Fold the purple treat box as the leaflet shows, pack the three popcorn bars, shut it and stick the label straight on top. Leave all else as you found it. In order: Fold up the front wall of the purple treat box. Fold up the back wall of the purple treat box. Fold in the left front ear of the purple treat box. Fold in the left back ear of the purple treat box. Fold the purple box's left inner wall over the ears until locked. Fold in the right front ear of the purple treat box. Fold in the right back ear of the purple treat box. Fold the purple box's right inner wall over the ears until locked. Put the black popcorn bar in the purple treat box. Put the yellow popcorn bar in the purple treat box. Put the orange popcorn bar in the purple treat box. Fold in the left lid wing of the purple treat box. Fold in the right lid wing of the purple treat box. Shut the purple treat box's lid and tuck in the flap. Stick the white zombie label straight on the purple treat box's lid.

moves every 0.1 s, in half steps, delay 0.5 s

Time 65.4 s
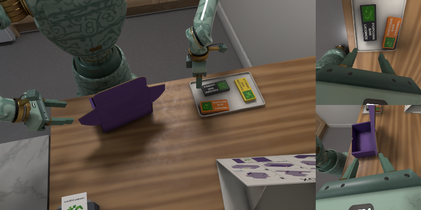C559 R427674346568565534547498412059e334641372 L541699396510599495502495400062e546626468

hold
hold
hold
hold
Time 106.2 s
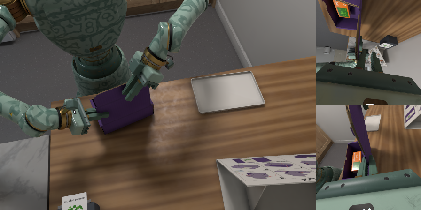C559 R454684352577550539546499411006e351652367 L475660351443570458544484412016e532631442

L487484527517504508507
L483490534524502513500
L482506535528500514525
L486524531531500514500
L490538524534502514508
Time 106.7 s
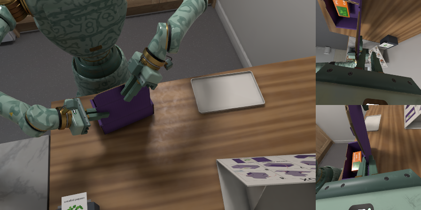C559 R454684352577550539546499411006e351652367 L475660351442570458544484412017e532632441

L493550516535502515500
L496554510535502515500
L500552503531500514500
L500544500530500513500
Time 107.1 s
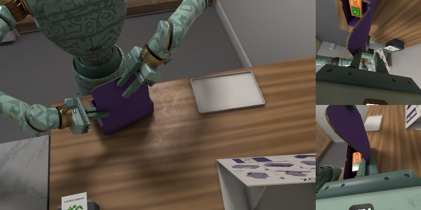C559 R454684352577550540547498412007e351652367 L472659356437571468544499410036e531631441

L501536499524500510500
L501528499517500506492
L500516500506500500500
L497508503496500496500
